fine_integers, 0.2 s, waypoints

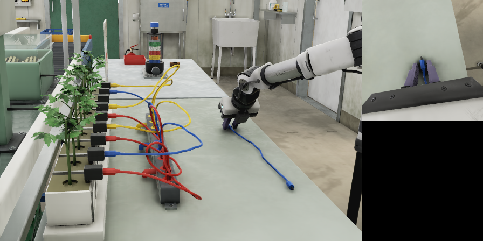R 593 -238 16, -6 -64 -77, -100 10 0, 22. Base. Camera 1233 958 432, -35 -89 -29, -93 36 2
59303,-23754,1559,17169,-18964,6214,2241,0,0,0

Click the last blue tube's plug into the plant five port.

59277,-23699,1442,17223,-18928,6233,2243,-4,0,0
